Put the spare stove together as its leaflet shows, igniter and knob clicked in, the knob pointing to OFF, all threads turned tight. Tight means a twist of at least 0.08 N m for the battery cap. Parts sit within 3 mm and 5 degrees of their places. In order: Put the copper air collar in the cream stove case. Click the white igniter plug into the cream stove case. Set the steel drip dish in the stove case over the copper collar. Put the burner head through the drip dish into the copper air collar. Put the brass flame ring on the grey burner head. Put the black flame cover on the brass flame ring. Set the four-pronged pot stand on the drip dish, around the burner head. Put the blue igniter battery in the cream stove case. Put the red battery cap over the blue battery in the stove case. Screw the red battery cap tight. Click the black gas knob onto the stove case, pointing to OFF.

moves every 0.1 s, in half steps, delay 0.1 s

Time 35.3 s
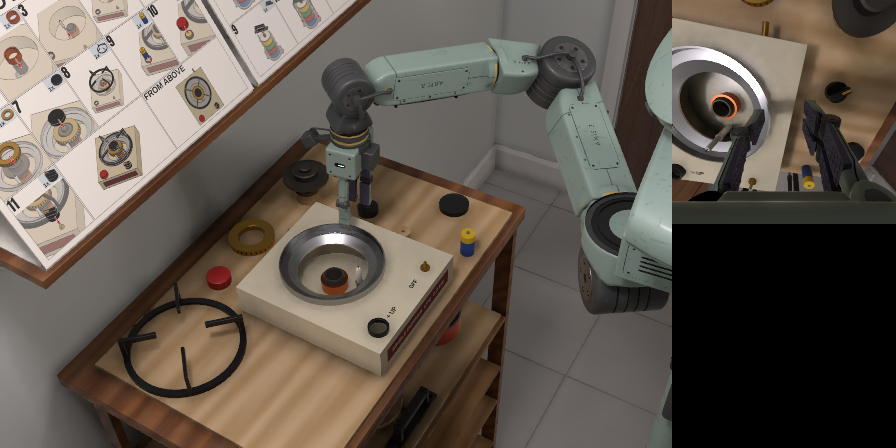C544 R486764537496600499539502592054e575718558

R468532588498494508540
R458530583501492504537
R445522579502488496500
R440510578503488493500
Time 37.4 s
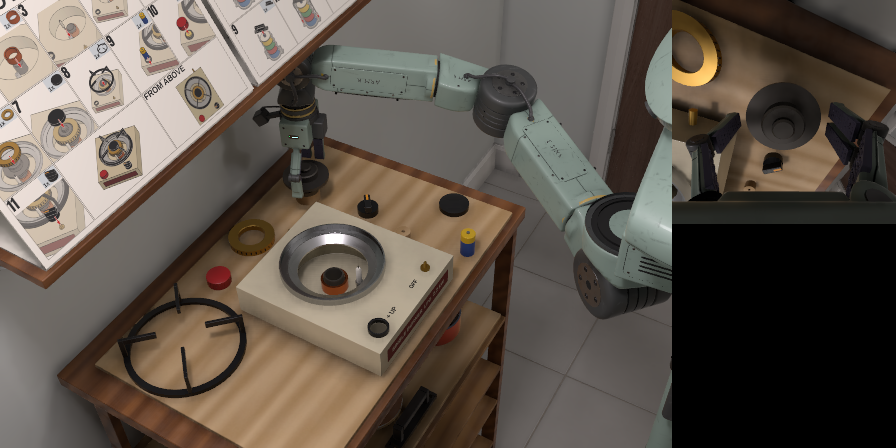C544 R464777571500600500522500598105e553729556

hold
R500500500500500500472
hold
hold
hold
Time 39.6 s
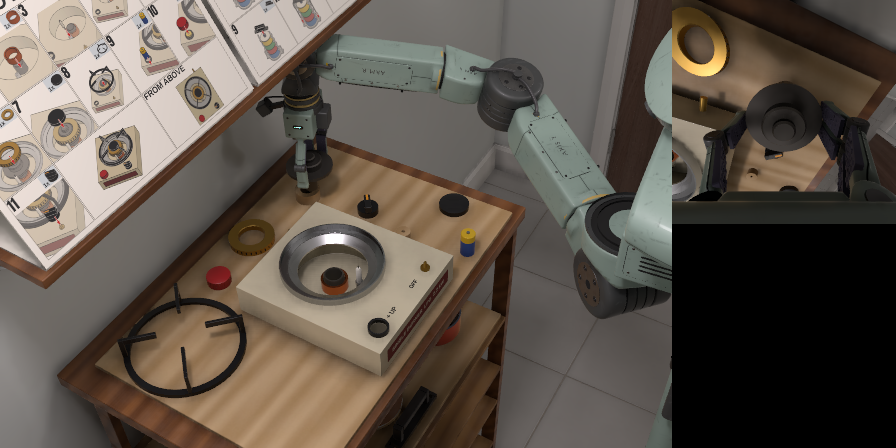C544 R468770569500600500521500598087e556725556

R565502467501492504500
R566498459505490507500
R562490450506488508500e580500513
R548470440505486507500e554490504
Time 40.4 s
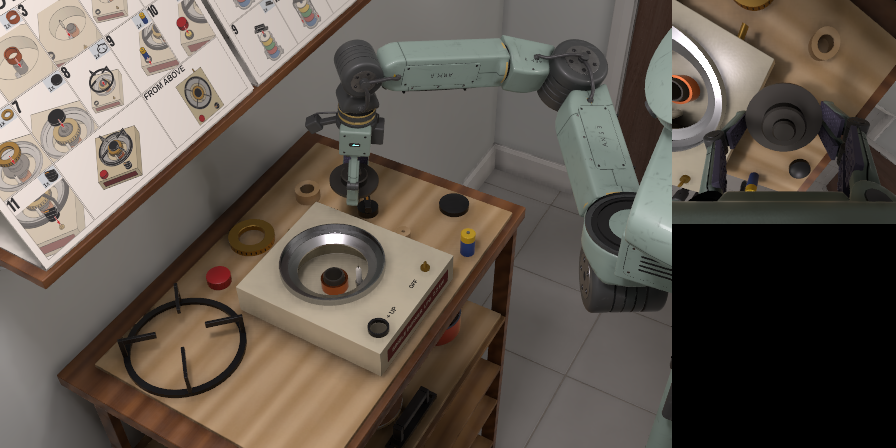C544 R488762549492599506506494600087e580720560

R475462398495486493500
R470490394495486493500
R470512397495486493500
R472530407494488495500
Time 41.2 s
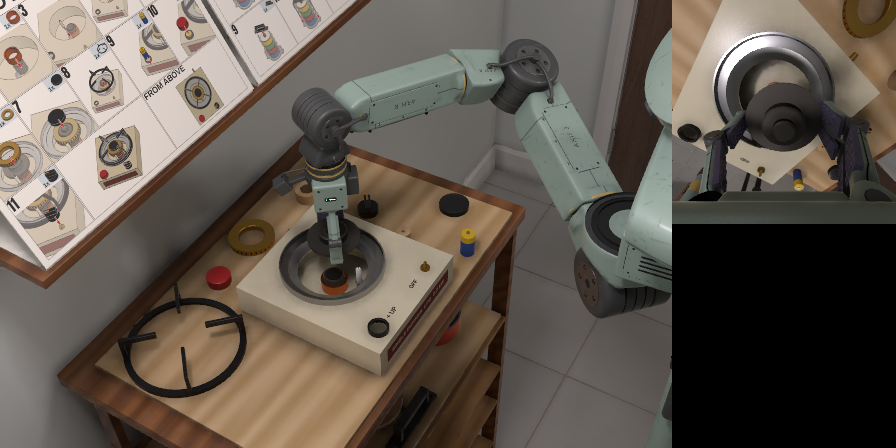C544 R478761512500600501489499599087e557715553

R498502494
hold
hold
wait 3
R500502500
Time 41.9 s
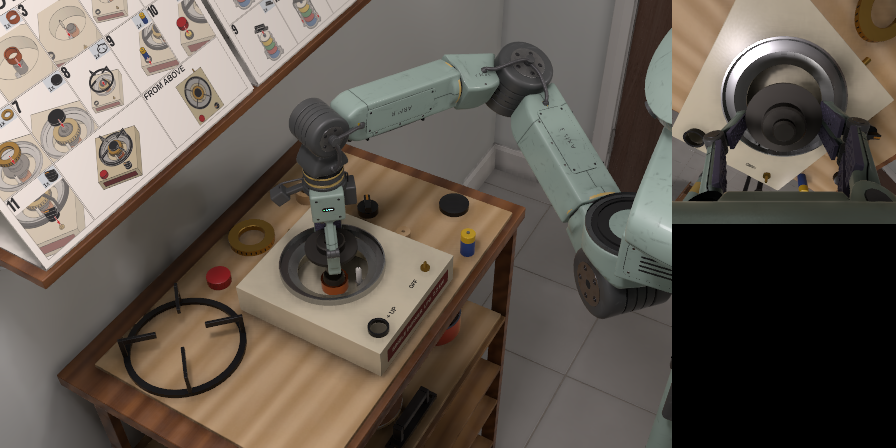C544 R478763509500600500488500599087e556716553

R500506500
R502510499
R502510499
R500514500
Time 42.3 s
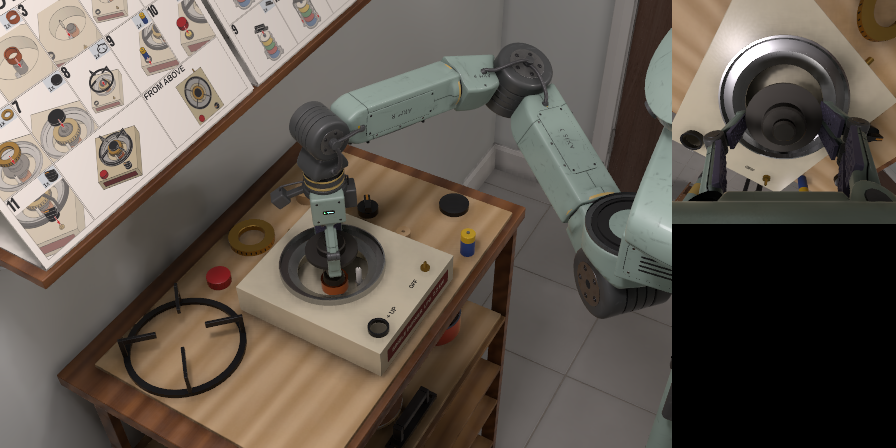C544 R478765509500600500488500599087e556716553

R500518500
R500524500
R500526500
R500522500
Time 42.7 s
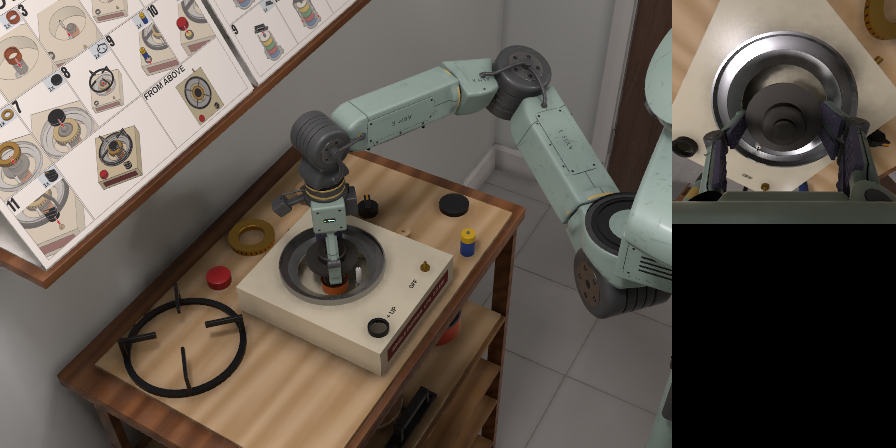C544 R478770509500600500488500599087e556718554

R502516499
R502508499
hold
hold
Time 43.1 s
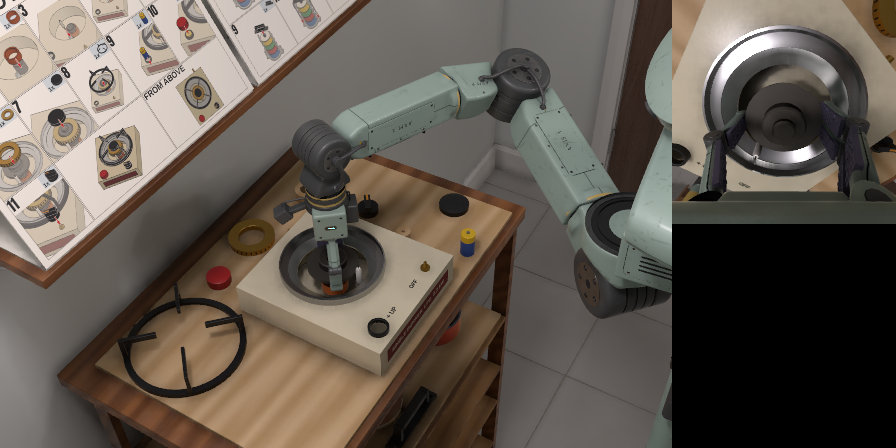C544 R478773509500600500488500599087e556720554

R500500500500500500514
hold
hold
hold
hold
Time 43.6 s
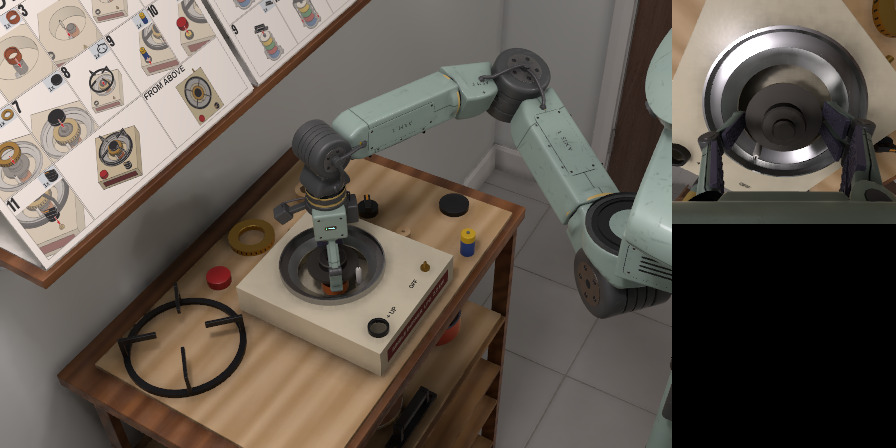C544 R478773509500600500488500599100e556720554

hold
R500494500
R500482500
R492474506499502503500
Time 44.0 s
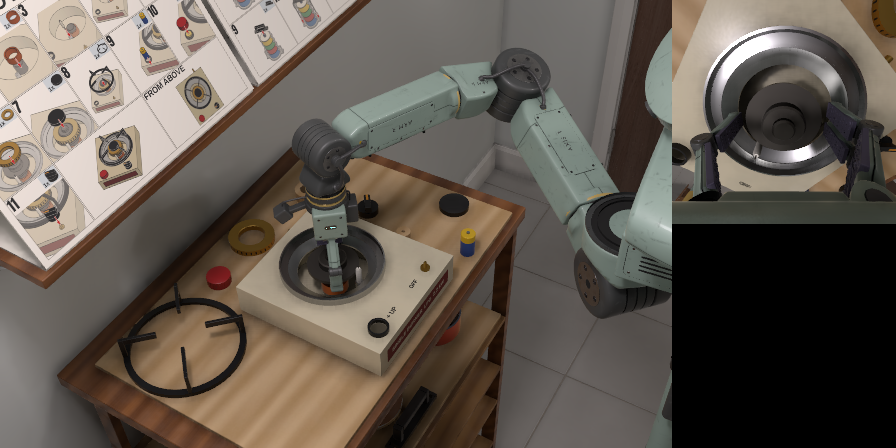C544 R478772509500600500488500599101e556720554

R479474512500506507500
R460480523499514516500
R439484538497522524500
R423492551495526528500
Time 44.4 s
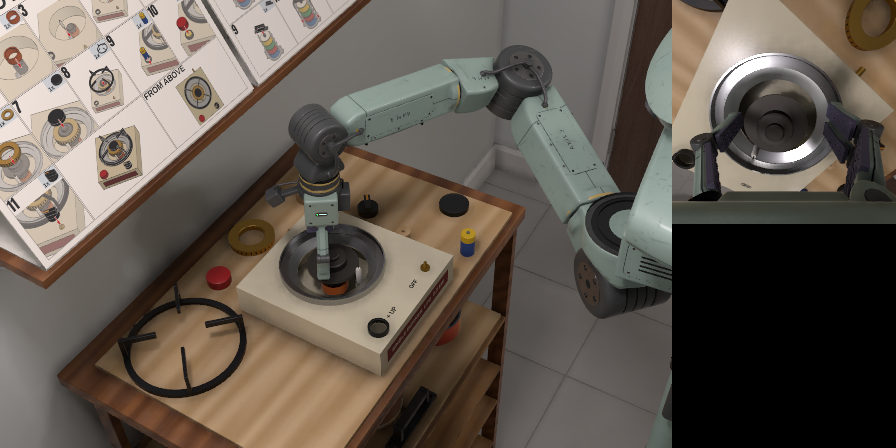C544 R472767512492600500495500600101e556718554

R412504559493528529500
R411516561493522522500
R415524566494510509500
R427530567499494496500
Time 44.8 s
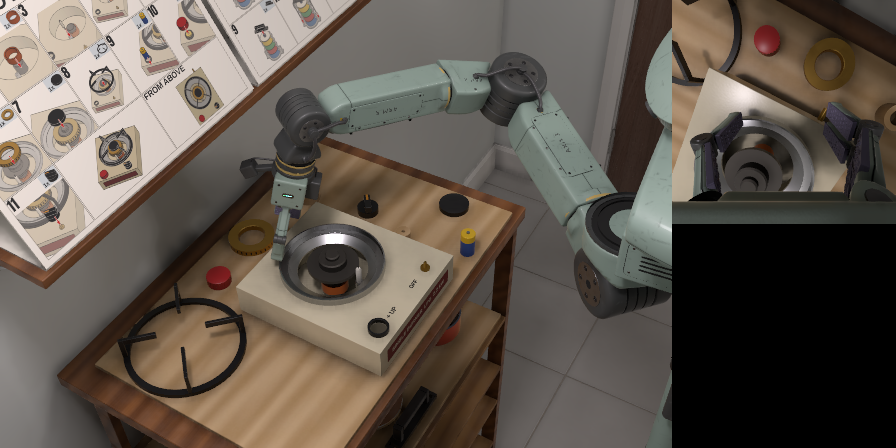C544 R455768524476597498511505599101e555722555

R437536568504478485500
R450546561510464479500
R463556555510454476500
R473556545510454476500
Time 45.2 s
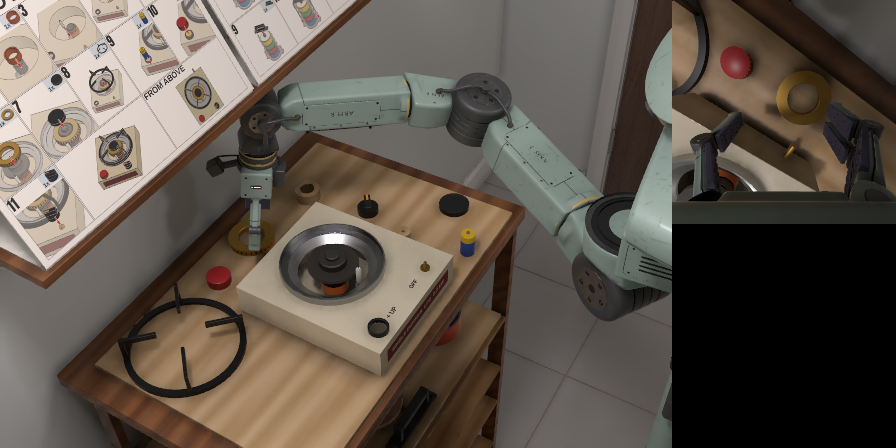C544 R442776538488599497494502600101e541727549

R483542531507464483500
R491524516505478489500
R497510507
hold
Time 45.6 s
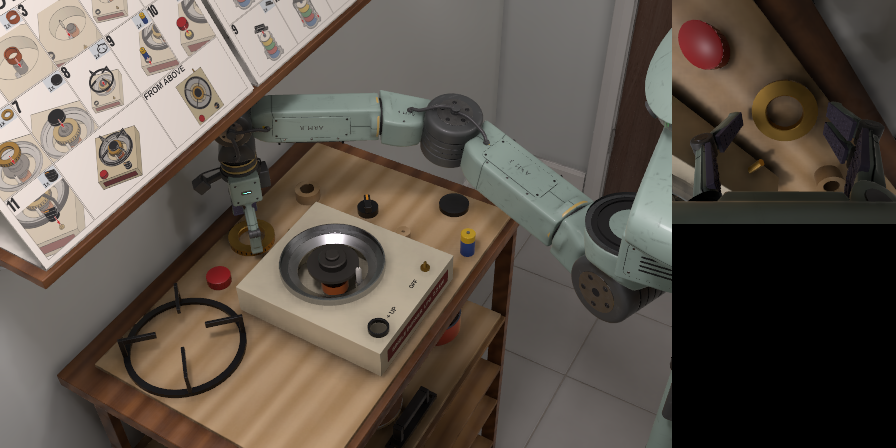C544 R439784544500600499472501596101e529732542

R500500500
hold
hold
R500504500
R500508500
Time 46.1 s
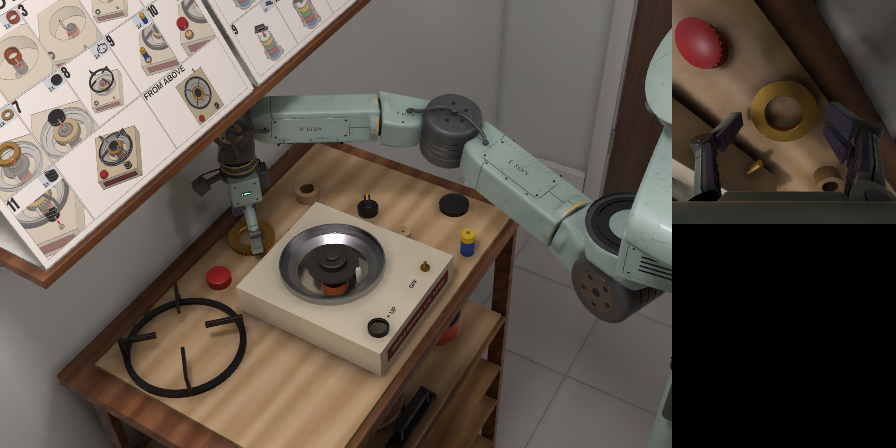C544 R439784544500600500472500596101e529732542

R500514500
R500516500
R500516500
R500514500
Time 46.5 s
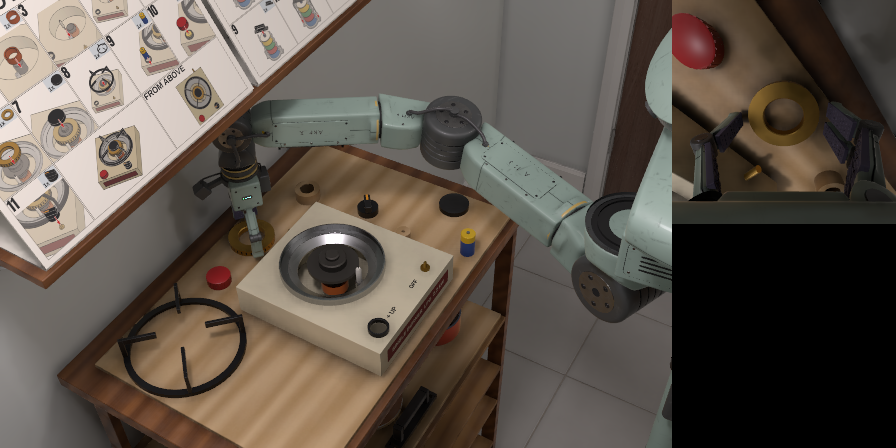C544 R439787544500600500472500596101e529734542

hold
hold
hold
R500500500500500500474
hold
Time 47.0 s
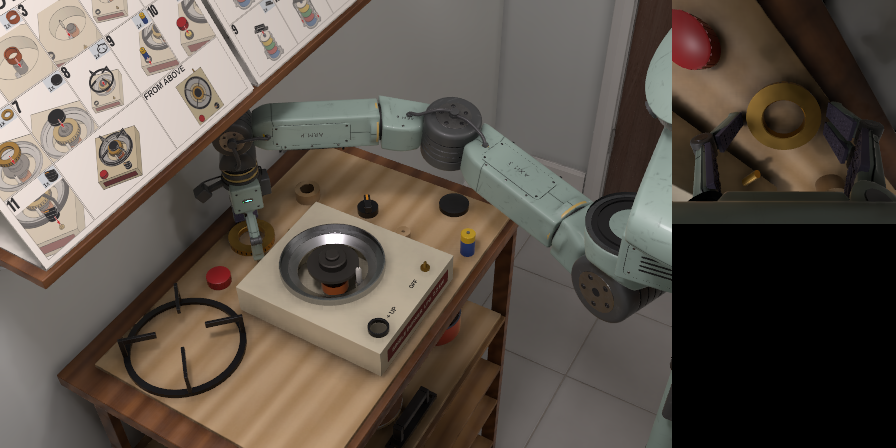C544 R439788544500600500472500596101e529734543

hold
hold
hold
hold
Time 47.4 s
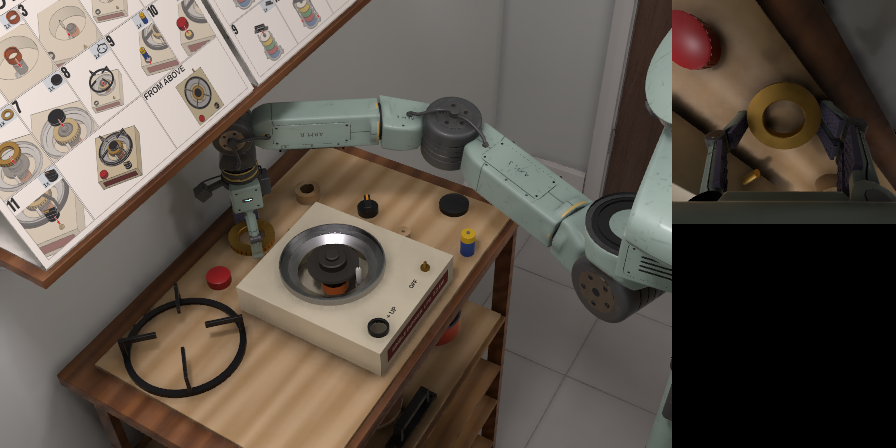C544 R439788544500600500472500596085e529734543

hold
hold
hold
hold
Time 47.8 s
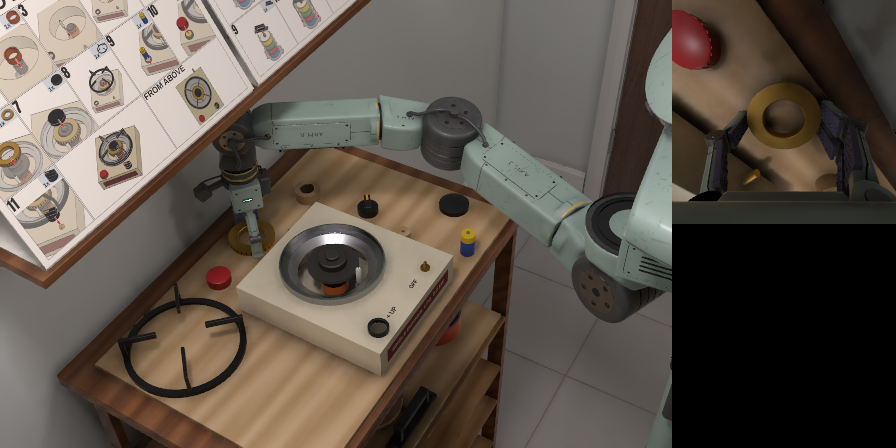C544 R439788544500600500472500596084e529734543

hold
hold
R502488499502500503500
R503470498503502508500
R509444489510506522500
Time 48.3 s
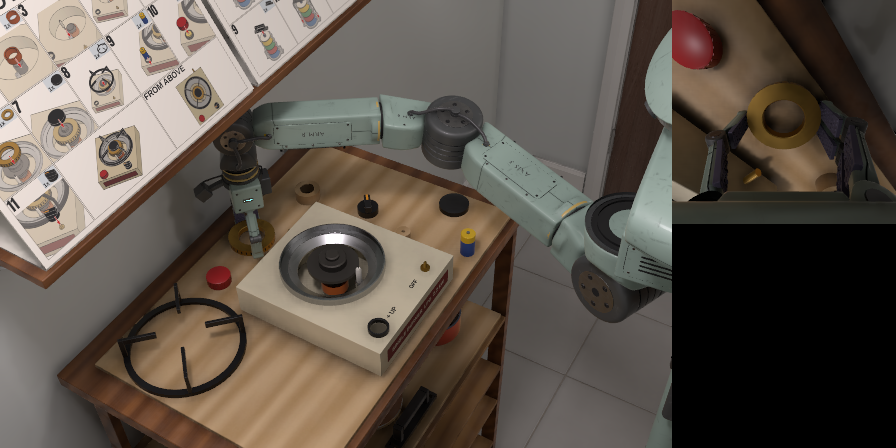C544 R439785543498600501473498596084e531732544

R518426477518510536500
R532418468522510546500e603446548
R540416460521506544500e602450539
R551428450514500527500
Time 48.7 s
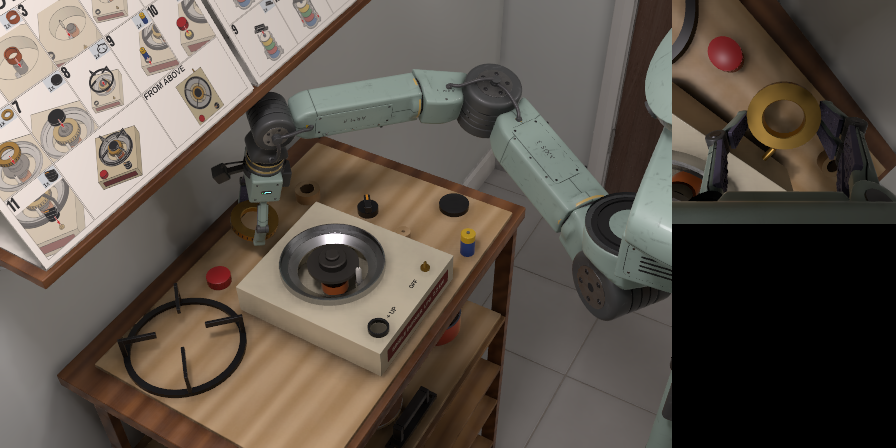C544 R444772539473595515481480596084e545724551

R561440443506494508500e547478511
R570458439497488485500e516500506
R577474435490482471500e500502500
R579486431487480463500e492494496
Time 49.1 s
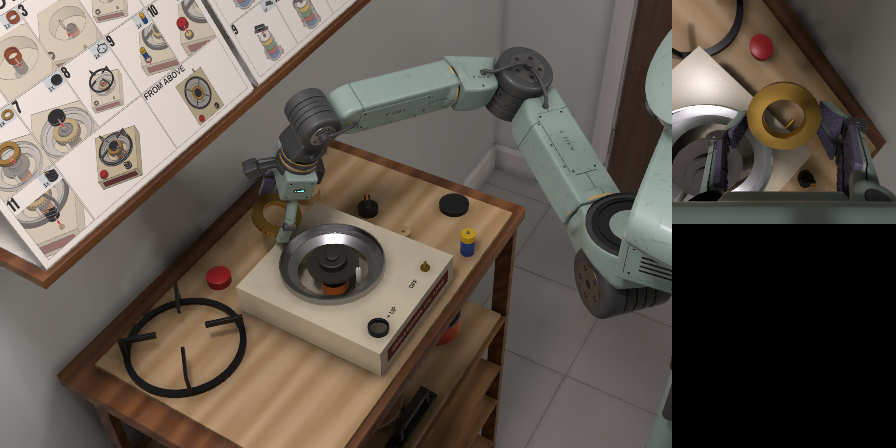C544 R457760527470594516477476594084e557719554

R580494430485480461500
R575506436486482466500
R563516447487484470500
R546518461490486478500
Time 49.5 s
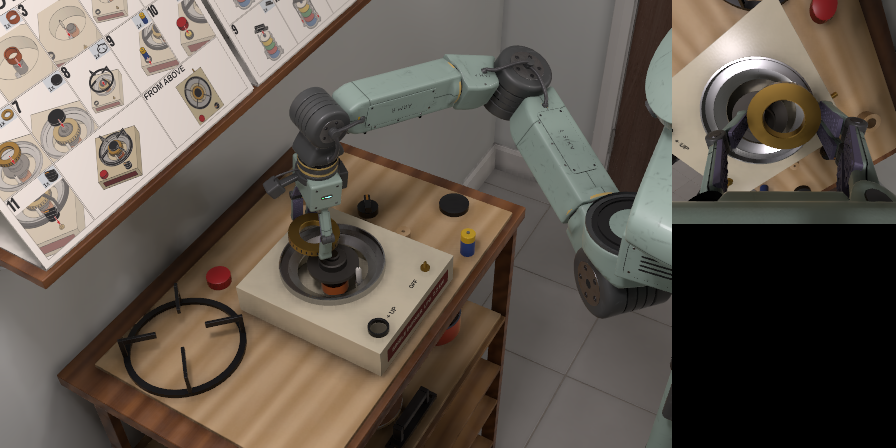C544 R473760514491599505461492592084e556718554

R529514472491490484500e496500498
R514508485e499490496
hold
R502498499
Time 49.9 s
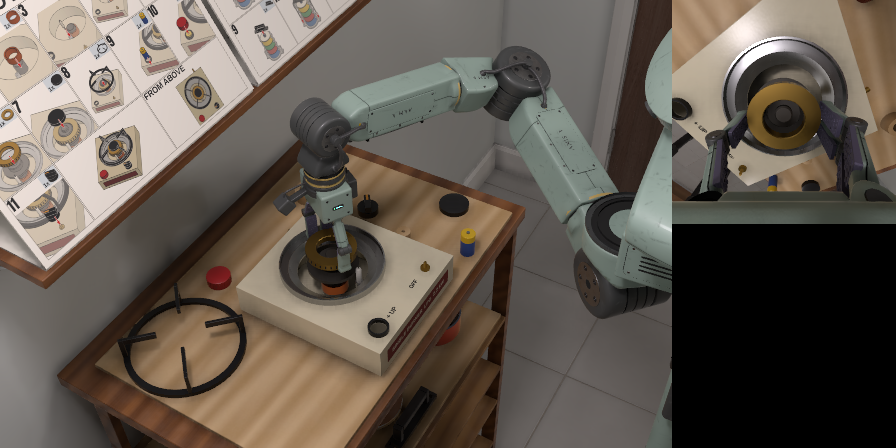C544 R478763509500600500456500590084e555718553

hold
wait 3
R500504500
R500508500
R500512500
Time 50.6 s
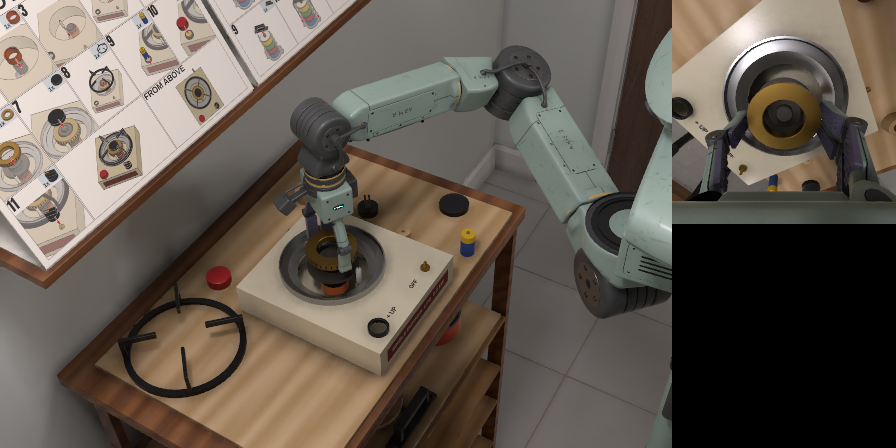C544 R478763509500600500456500590084e555718553

R500512500
R500516500
R500518500
R500518500
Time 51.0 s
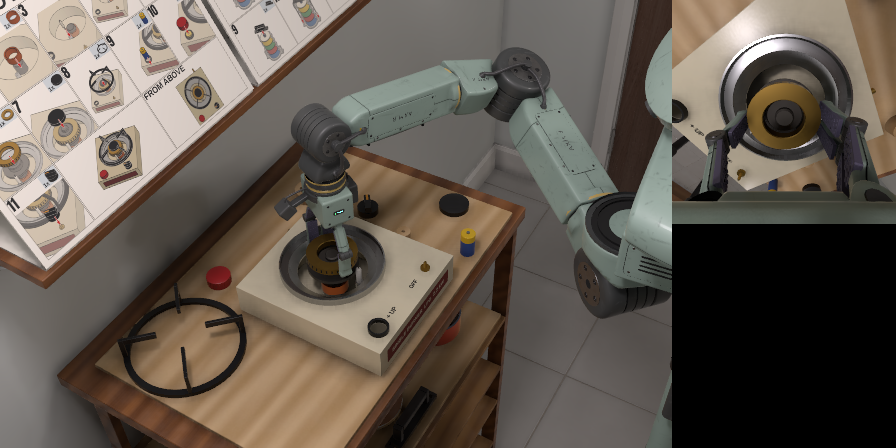C544 R478766509500600500456500590084e555719554

R500514500
R500508500
R500504500
hold
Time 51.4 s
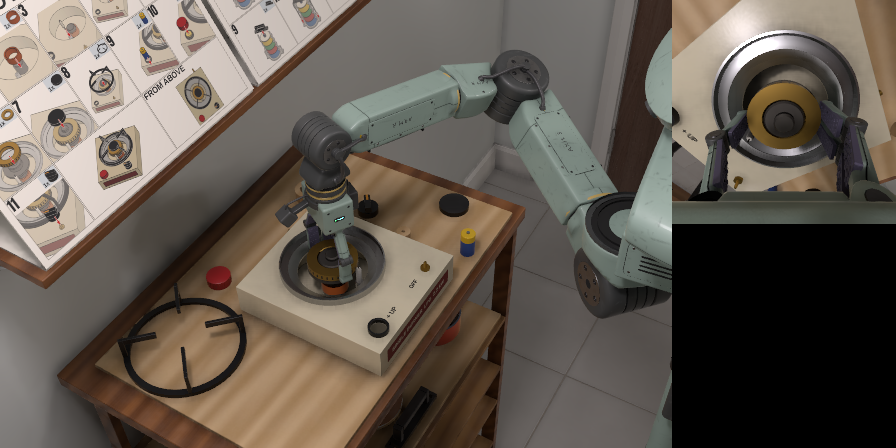C544 R478769509500600500456500590084e555721554

hold
R500500500500500500514
hold
hold
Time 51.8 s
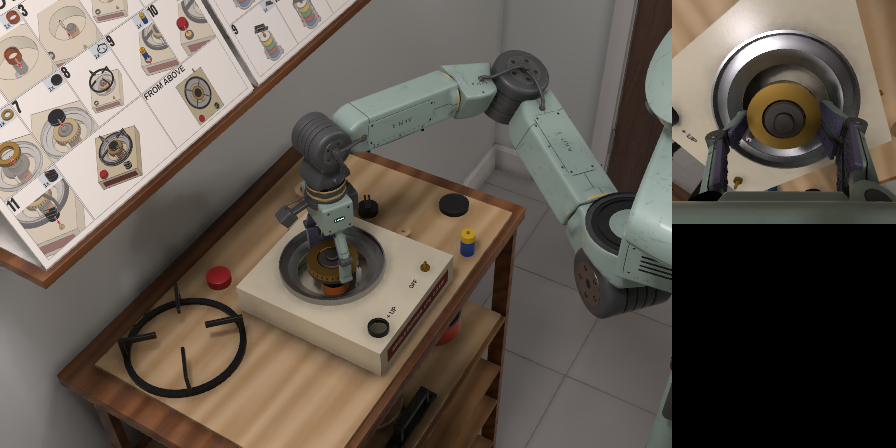C544 R478769509500600500456500590088e555721554

hold
hold
hold
R501494502
R503480501
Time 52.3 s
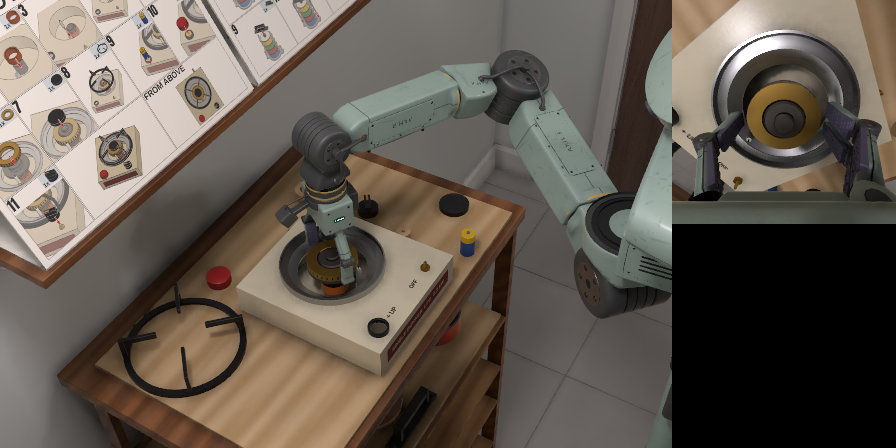C544 R478769509500600500456500590098e555721554

R512472511500496500493
R527472525499492498500
R547484543499488498487
R565498559499484498500
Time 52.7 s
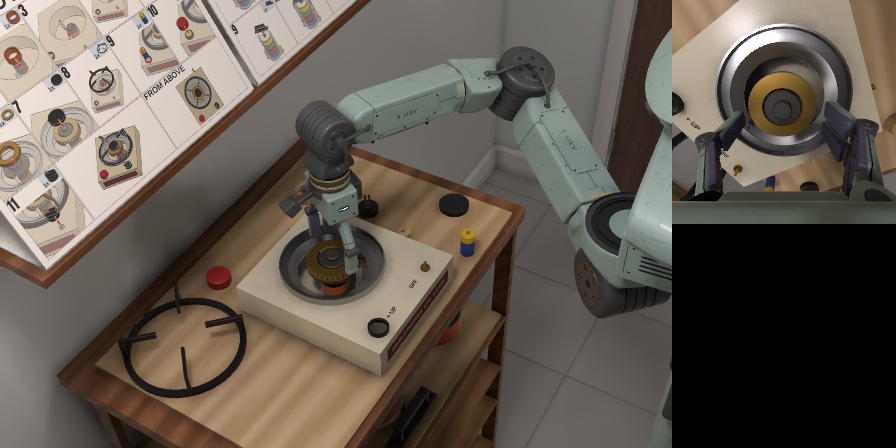C544 R481765511500600500453500589093e558719555

R576512571499480498494
R581518575499478498500
R580522574500478500491e602524517
R580526574500478500500e608504505
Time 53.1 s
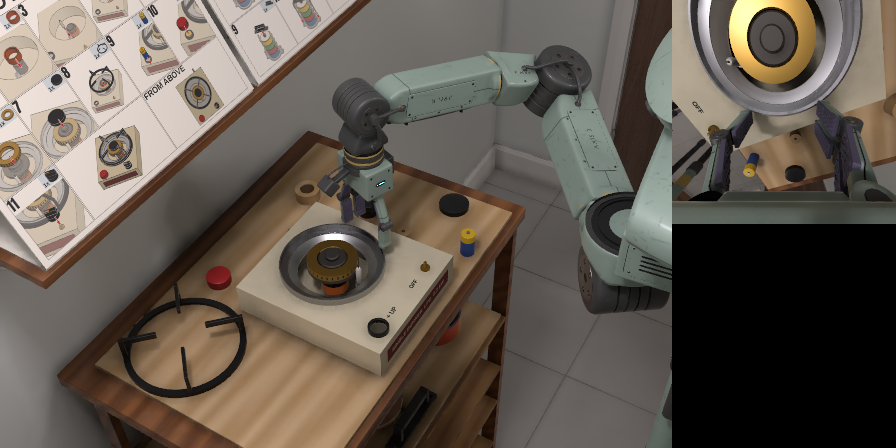C544 R496766525501600499442501581080e576724561

R579530572500478500500e607498496
R578532570500478500500e599514495
R580536574502478499500
R578534570502480499500e593522487
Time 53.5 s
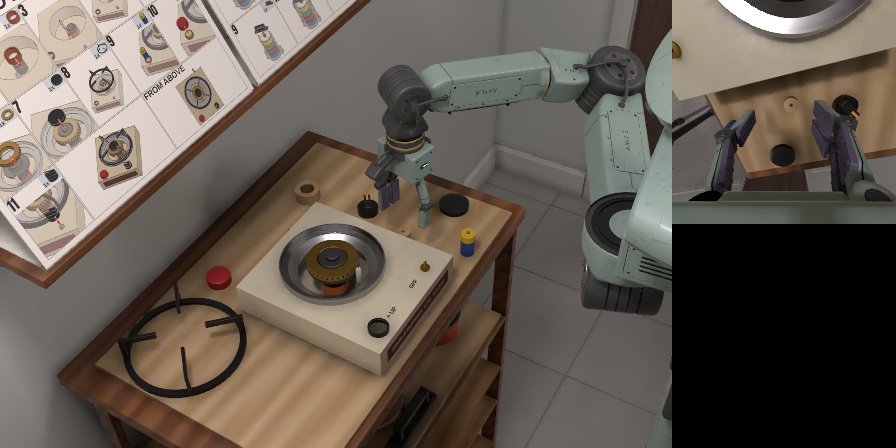C544 R512772540500600499430501571073e599727561

R574534565502480499500e589504477
R570532563503482501500e581508476
R558526552502486499500
R539518536500490500500
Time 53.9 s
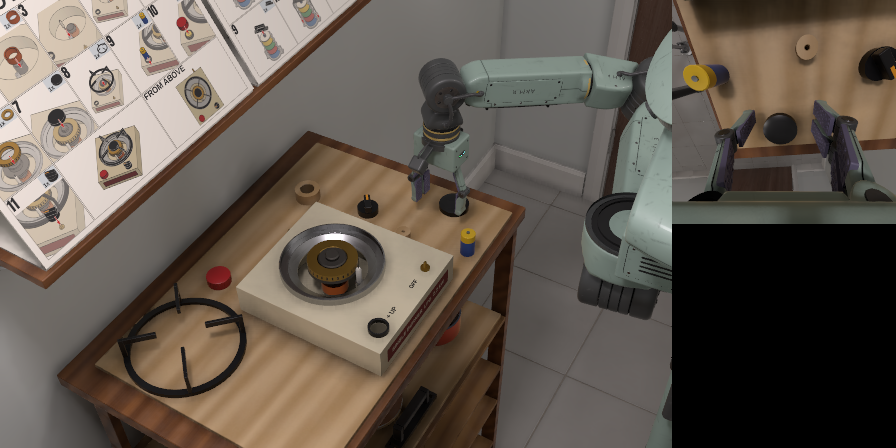C544 R528779554500600500420500560073e617731558

R522512521500494500500
R508504509
hold
R500500500
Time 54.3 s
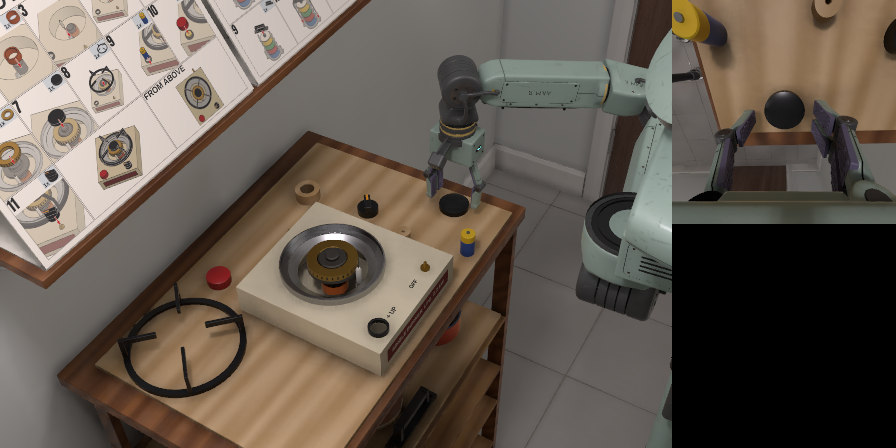C544 R534782560500600500417500556073e623734556

hold
hold
R499504498
R497508499
R497514499
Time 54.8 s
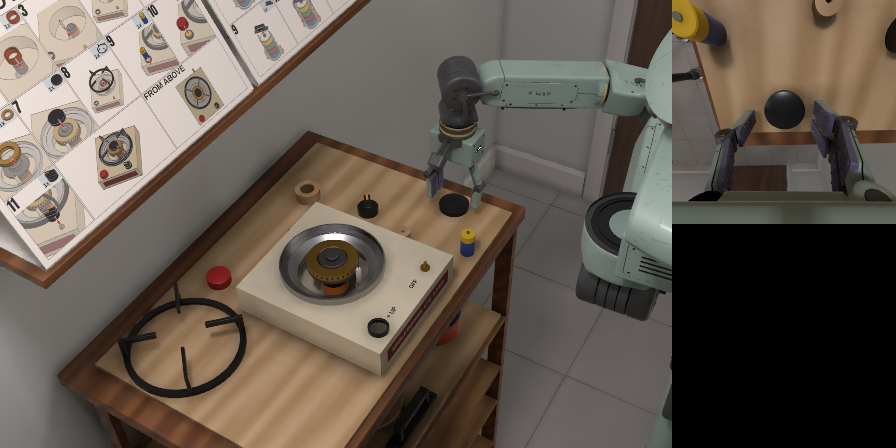C544 R534782559500600500417500556073e623734556

R497518499
R497518499
R500516500
hold
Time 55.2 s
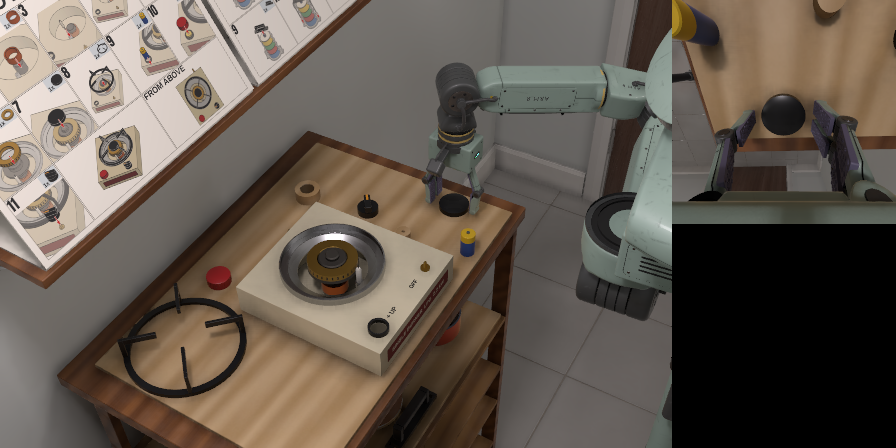C544 R533786560500600500417500556073e623735556

hold
hold
R500500500500500500472
hold
hold
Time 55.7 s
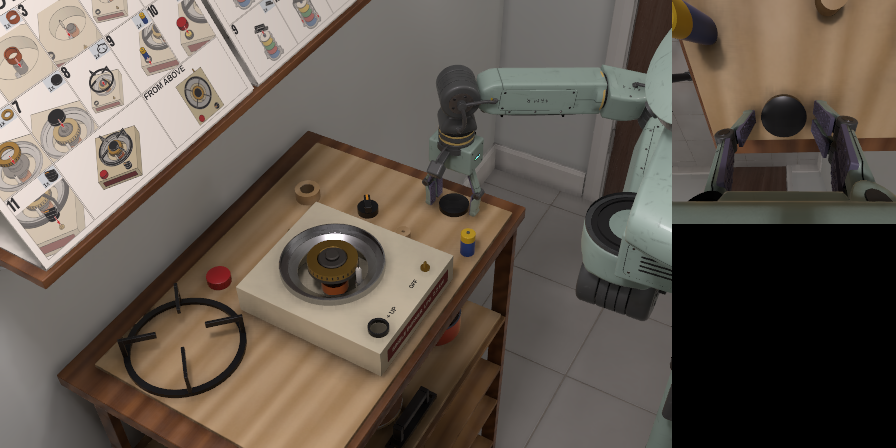C544 R533786559500600500417500556072e623736556

hold
hold
hold
hold
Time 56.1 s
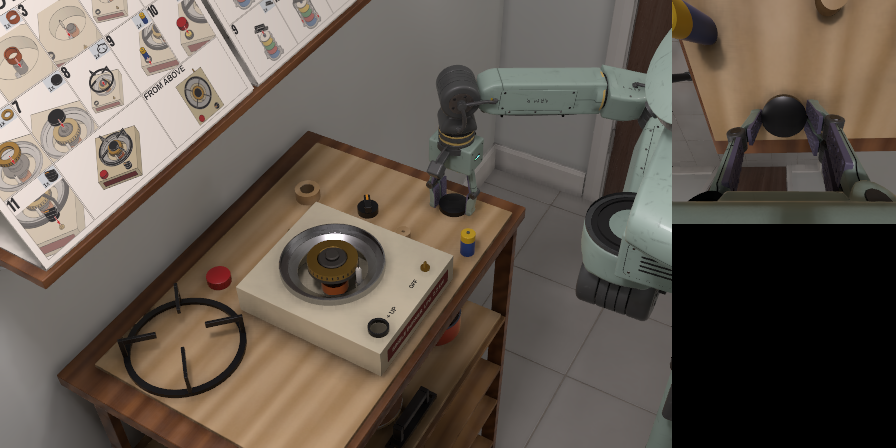C544 R533787559500600500417500556055e623736556

hold
hold
hold
hold
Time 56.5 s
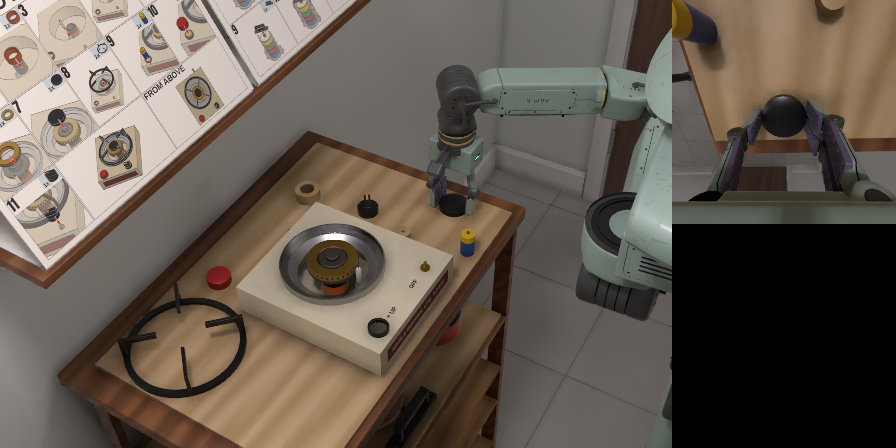C544 R533787559500600500417500556055e623736556

hold
R495488496500498500500
R488474489
R471466476500494500500
R455462460500492500500
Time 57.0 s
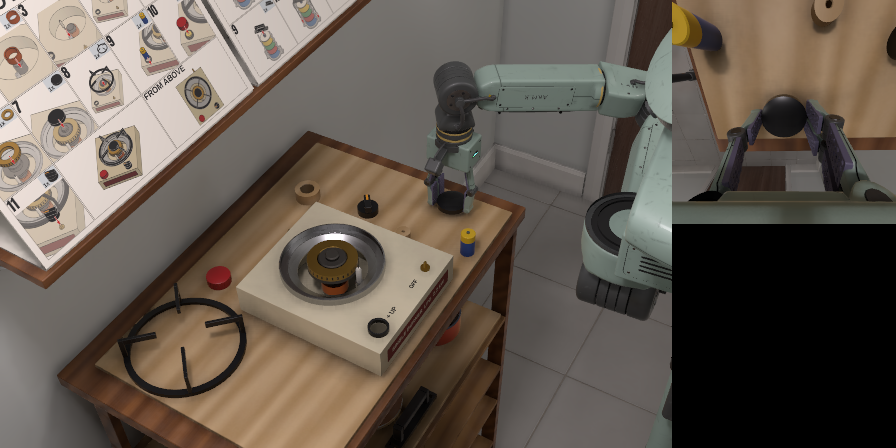C544 R532783558500600500417500555055e622734557

R441458446500488500500
R432454437500488500500
R428454435500486500500
R425454433498486501500
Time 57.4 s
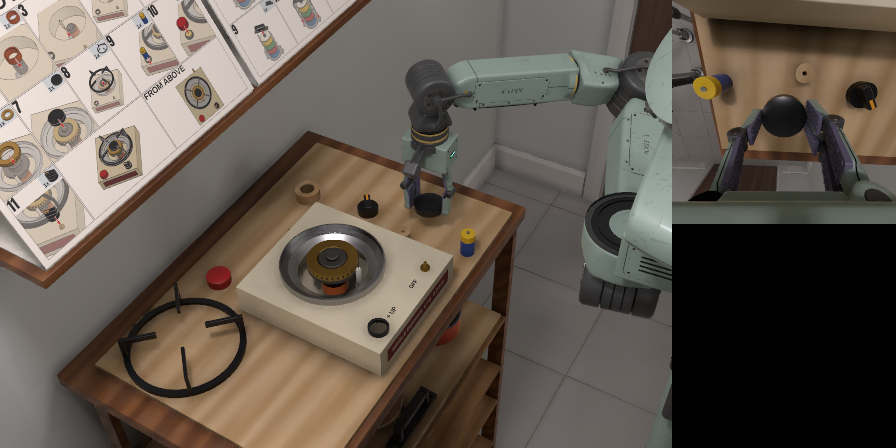C544 R519774547500600500412500548055e610728560

R427458434498486501500
R425458430498486501500
R424462429499486503500
R422468430499486503500
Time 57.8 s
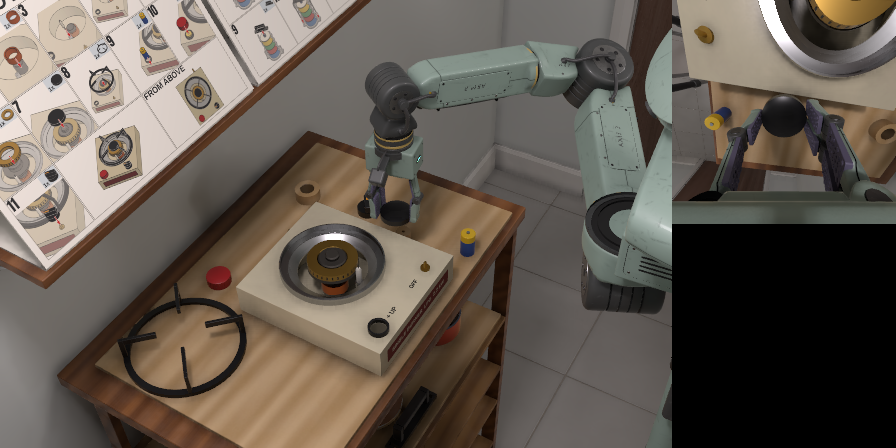C544 R503765532500600499408500539055e590721560

R424474429500486500500
R424478429500486500500
R429486432501488502500
R436494442501490502500
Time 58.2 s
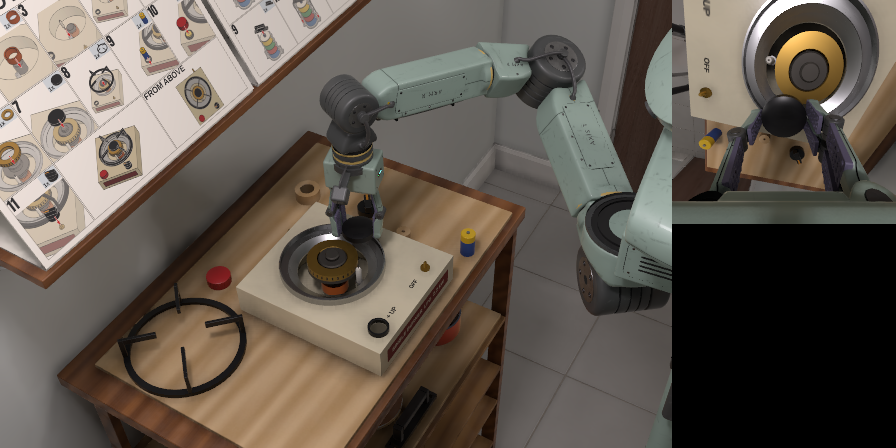C544 R487760517500600500404501529055e570716557

R450502456500492500500
R468508471500494500500
R485504486
hold
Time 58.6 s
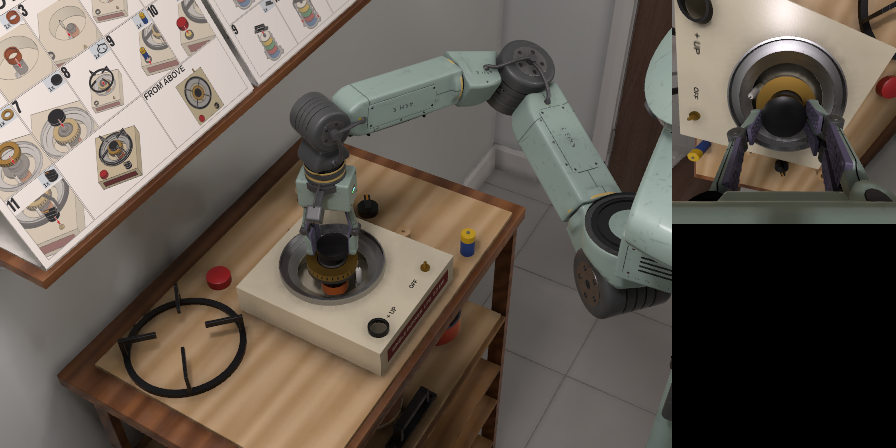C544 R478761509500600500403500524055e556715552

hold
hold
hold
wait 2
R500506500
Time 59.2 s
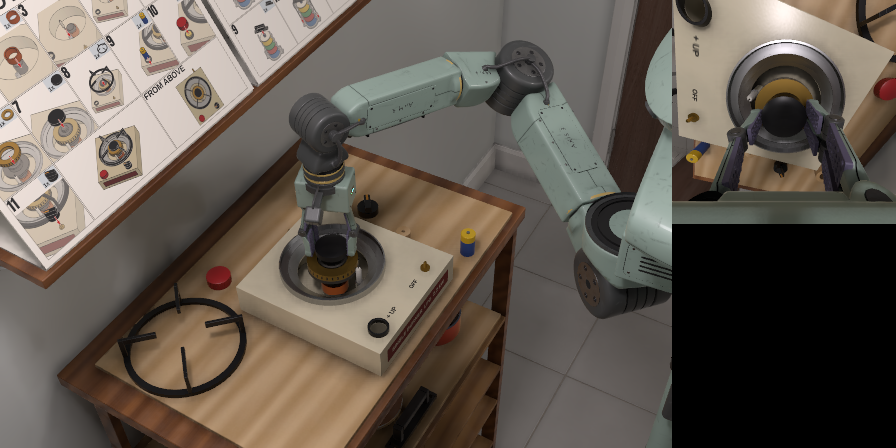C544 R478761509500600500403500524055e556715552

R498510501
R498512501
R500512500
R500512500
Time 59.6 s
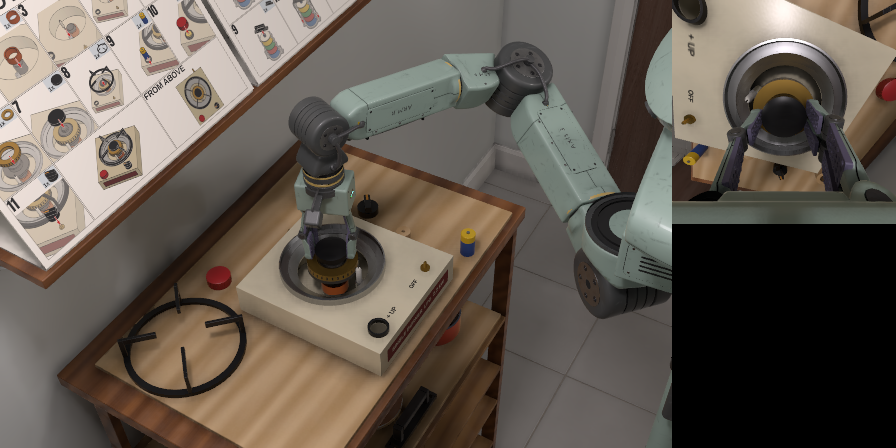C544 R478763509500600500403500524055e556715552

R500512500
R500508500
hold
hold
